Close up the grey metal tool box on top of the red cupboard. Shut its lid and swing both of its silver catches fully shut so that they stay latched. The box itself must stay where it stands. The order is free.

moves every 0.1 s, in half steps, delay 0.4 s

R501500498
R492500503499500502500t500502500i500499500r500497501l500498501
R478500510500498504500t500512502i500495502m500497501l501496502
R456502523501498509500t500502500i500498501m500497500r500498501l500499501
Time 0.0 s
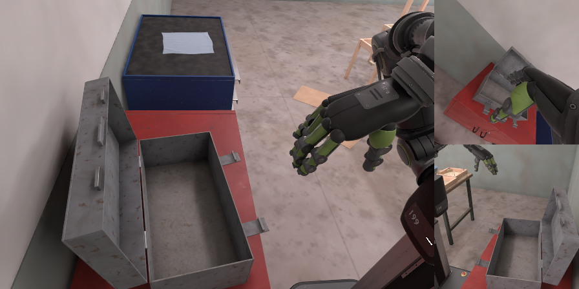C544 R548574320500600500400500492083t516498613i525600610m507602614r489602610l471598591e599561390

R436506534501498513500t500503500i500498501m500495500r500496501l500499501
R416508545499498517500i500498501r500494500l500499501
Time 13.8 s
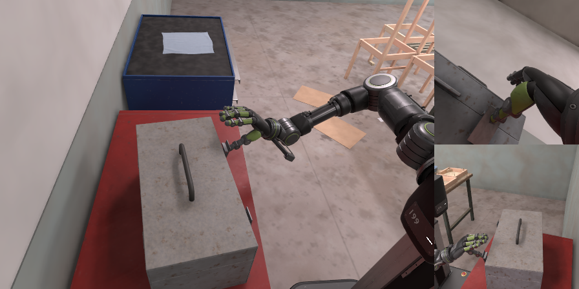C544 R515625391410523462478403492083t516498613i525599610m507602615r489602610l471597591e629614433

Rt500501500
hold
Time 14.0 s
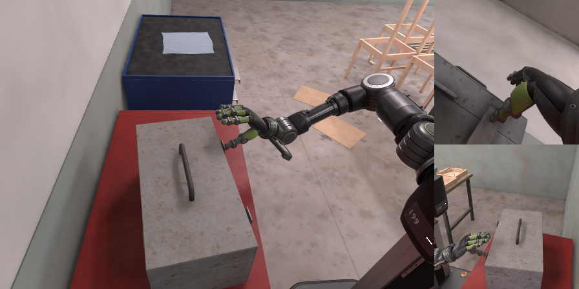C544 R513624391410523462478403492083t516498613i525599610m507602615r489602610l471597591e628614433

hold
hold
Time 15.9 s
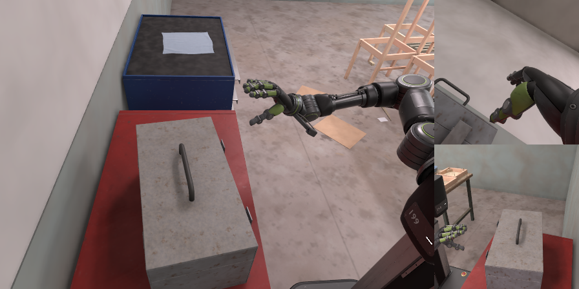C544 R531611403410523463478403492083t516498613i525599610m507602615r489602610l471597591e651612430

hold
hold
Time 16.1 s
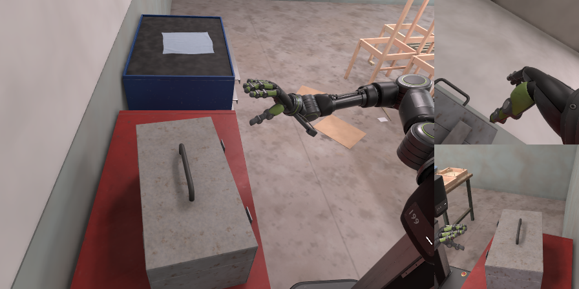C544 R531611403410523463478403492083t516498613i525599610m507602615r489602610l471597591e651612430

hold
hold
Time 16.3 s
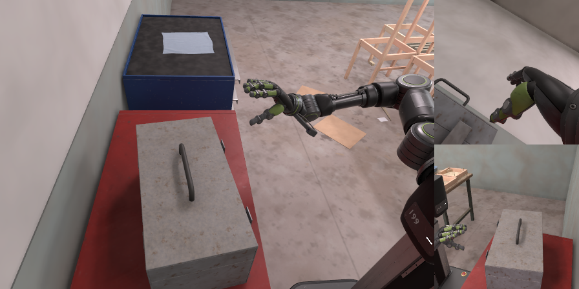C544 R531611403410523463478403492083t516498613i525599610m507602615r489602610l471597591e651612430

hold
hold
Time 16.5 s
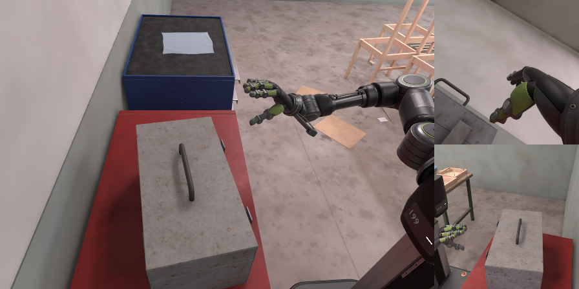C544 R531611403410523463478403492083t516498613i525599610m507602615r489602610l471597591e651612430

done
